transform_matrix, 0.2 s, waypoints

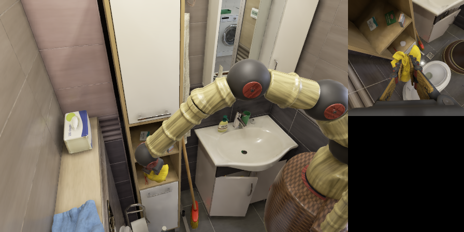R 612 358 347, 34 -37 -86, -91 -35 -21, 17. Camera 52 775 1173, 57 -55 -60, -70 -72 0
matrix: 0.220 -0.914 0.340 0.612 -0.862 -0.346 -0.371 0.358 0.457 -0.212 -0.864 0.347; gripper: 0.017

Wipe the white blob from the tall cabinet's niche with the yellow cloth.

matrix: 0.280 -0.868 0.411 0.620 -0.774 -0.457 -0.438 0.334 0.568 -0.196 -0.800 0.297; gripper: 0.011
